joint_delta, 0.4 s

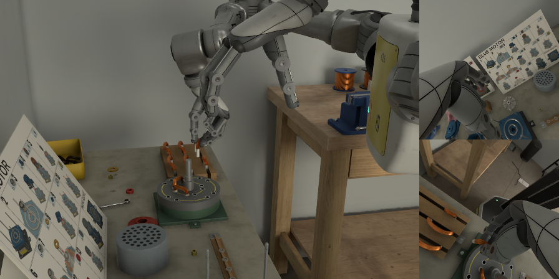R joints 89 47 -79 119 109 -88 -112, 522 -92 144, 35 12 -93, -87 -32 -37, 3, tips 17 40 134, 26 59 135, 7 59 135, -11 47 60. L joints 108 112 -68 136 -84 93 -111, 368 351 375, 0 0 -100, -92 -39 0, 104, tips 9 10 133, 25 -112 135, 6 -113 135, -11 -113 131. Torso joints 695. Base. Camera 321 1020 566, 15 -92 -35, -99 -16 0

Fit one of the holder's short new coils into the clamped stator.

R514470496511478474372497t500511496i499495498m500495497r500499500 B500500500
